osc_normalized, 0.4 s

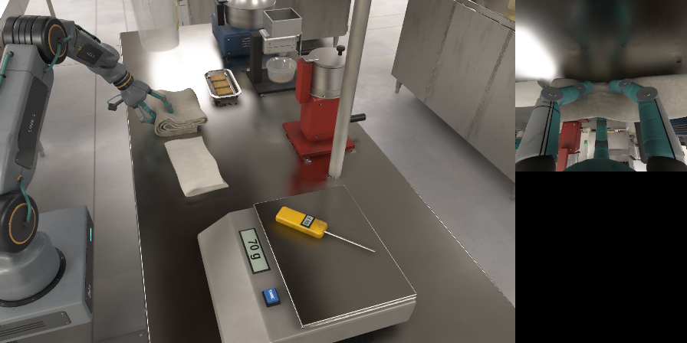R 404 540 37, 50 -2 -86, 47 84 25, 44, tips 0 -23 147, 20 10 147, -38 23 152. Camera 397 -660 788, 21 73 -65, 96 -28 0

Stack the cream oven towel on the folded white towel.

[0.218, -0.016, 0.358, 0.000, 0.000, 0.000, 0.68, 0.000, 0.000, 0.000, 0.000, 0.000, 0.000, 0.026, -0.017, -0.017]
